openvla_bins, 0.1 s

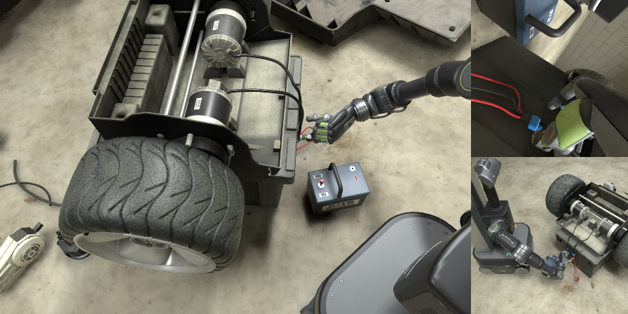R 206 -81 1039, -90 -15 41, -31 88 -37, 28, tips 16 21 114, 17 80 113, 6 50 71, -12 46 64, -26 44 57. Camera 1119, -10 -47 -88

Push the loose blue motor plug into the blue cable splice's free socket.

126 128 129 127 129 129 77 128 131 128 128 126 128 128 128 128 128 128 128 128 128 128
